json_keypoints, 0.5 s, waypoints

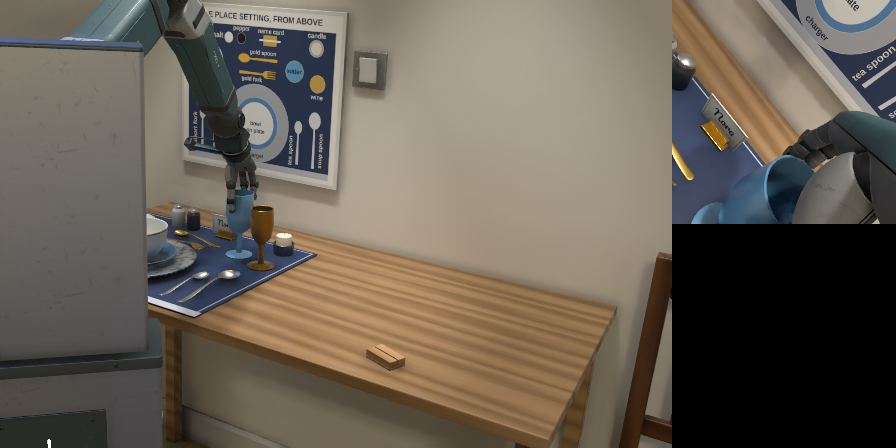R 633 -342 131, -1 0 -100, 84 -54 -1, 60, tips 15 7 124, 21 82 126, 4 81 126. Base. Camera -966 -99 583, 92 -27 -29, -27 -96 6
{"arm": {"points": [634.0, -342.0, 250.5, 599.3, -320.2, 130.9, 666.2, -363.6, 130.2], "thumb": [15.0, 6.8, 124.2], "index": [21.4, 81.9, 126.0], "middle": [3.8, 81.3, 125.5]}, "base": [0.0, 0.0, 0.000]}

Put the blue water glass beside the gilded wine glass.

{"arm": {"points": [634.4, -341.9, 250.5, 591.9, -315.4, 130.9, 673.9, -368.8, 130.0], "thumb": [14.9, 0.8, 124.2], "index": [21.4, 93.5, 125.2], "middle": [3.8, 93.6, 125.5]}}
